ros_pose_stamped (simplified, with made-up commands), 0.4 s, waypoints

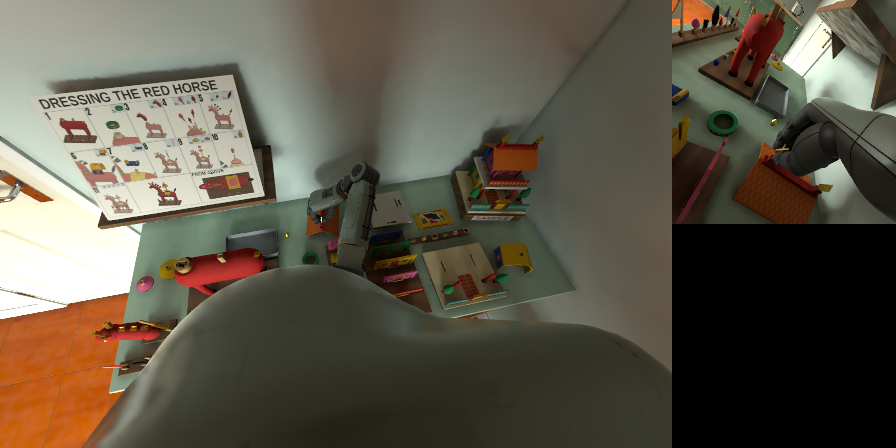R 567 -129 95, 3 8 -100, 31 95 8, 0, tips 20 47 148, 31 65 149, 8 65 149, -13 51 67. Base. Head -19 60. Camera 93 -21 910, 47 -16 -87, -33 -95 0
pose: {position: {x: 0.5671, y: -0.1286, z: 0.0953}, orientation: {x: 0.159, y: 0.986, z: 0.041, w: 0.009}}
gripper: {position: 0.0000}
thumb: {thumb_x: 0.0196, thumb_y: 0.0472, thumb_z: 0.1480}
index: {index_x: 0.0305, index_y: 0.0649, index_z: 0.1494}
middle: {middle_x: 0.0084, middle_y: 0.0650, middle_z: 0.1493}
ring: {ring_x: -0.0134, ring_y: 0.0507, ring_z: 0.0673}
base: {forward: 0.0000, left: 0.0000, turn_left: 0.000}
head: {pan: -0.333, tilt: 1.054}

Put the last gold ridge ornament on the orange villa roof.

pose: {position: {x: 0.5675, y: -0.1287, z: 0.0847}, orientation: {x: 0.159, y: 0.986, z: 0.041, w: 0.009}}
thumb: {thumb_x: 0.0205, thumb_y: 0.0561, thumb_z: 0.1451}
index: {index_x: 0.0296, index_y: 0.0605, index_z: 0.1478}
middle: {middle_x: 0.0080, middle_y: 0.0609, middle_z: 0.1475}
ring: {ring_x: -0.0134, ring_y: 0.0507, ring_z: 0.0672}
base: {forward: 0.0002, left: 0.0000, turn_left: 0.000}
